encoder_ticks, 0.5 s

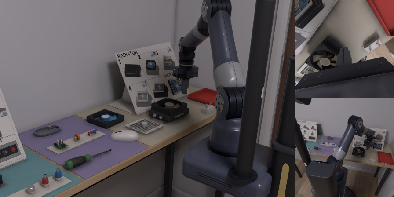R joints 39 42 78 0 60 -7, 449 -310 97, -1 0 -100, -52 -86 0, 0. Torso joints 491. Base. Camera -453 1210 692, 56 -76 -34, -80 -60 3
2486,2527,2934,2047,2735,1964,0,491,0,0,2048

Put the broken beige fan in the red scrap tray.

2427,2491,2999,2048,2703,1883,49,491,0,0,2048
